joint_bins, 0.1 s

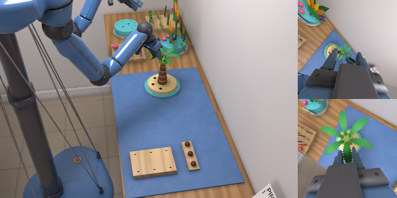R joints -22 20 97 1 -92 -2, 589 -2 1084, 38 18 -91, 41 -91 -1, 30. L joints 15 16 127 37 -99 28, 574 212 1268, 67 -44 -60, 10 -75 65, 60. Torso joints 842. Base. Camera -82 -1389 2193, 30 67 -68, 91 -41 0

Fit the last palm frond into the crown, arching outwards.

128 127 127 128 130 128 71 128 128 128 128 128 128 162 128 128 128 128
